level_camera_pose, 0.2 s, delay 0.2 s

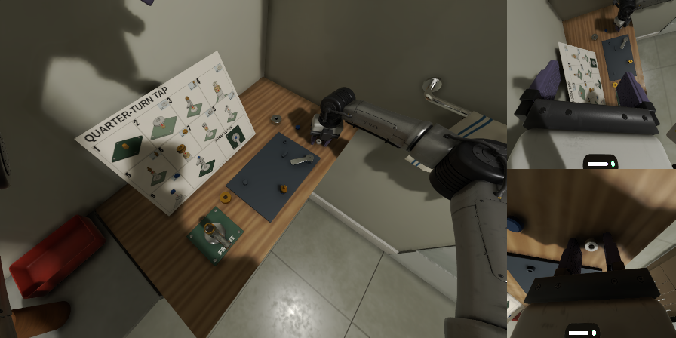R 249 560 427, 1 100 -1, 98 -1 -20, 37. L -132 57 296, 50 70 52, 49 27 -83, 94. Base. Head -4 62. Camera 575, 0 88 48, 100 0 0
R562640357501600499598499480037 L467514324550570552549527417094 B500500500 E500500

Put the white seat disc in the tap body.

R562640357501600499598499480000 E501500
